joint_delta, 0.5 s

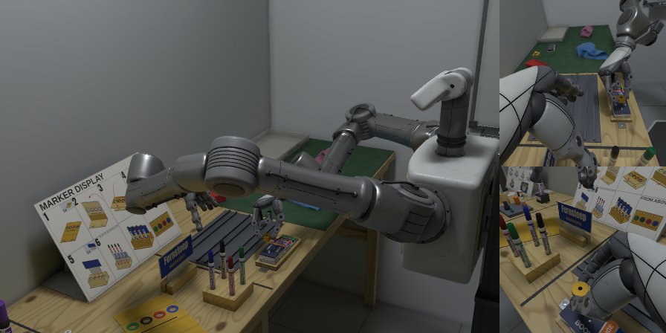R joints 75 50 -88 126 36 -37 102, 525 64 91, -25 51 -82, 89 45 1, 10, tips 16 33 134, 16 69 135, 7 48 68, -12 46 60. L joints 107 61 -132 74 0 71 111, 621 221 209, -47 -17 -87, -35 94 0, 104, tips 9 10 133, 25 -112 135, 7 -113 135, -11 -113 131. Torso joints 632. Base. Camera -184 1319 916, 48 -79 -39, -86 -50 -3

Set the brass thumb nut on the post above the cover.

R496518477484525563440490t499508498i501493498m500500500r500500500 Lt500500500i500500500m500500500 B500500500
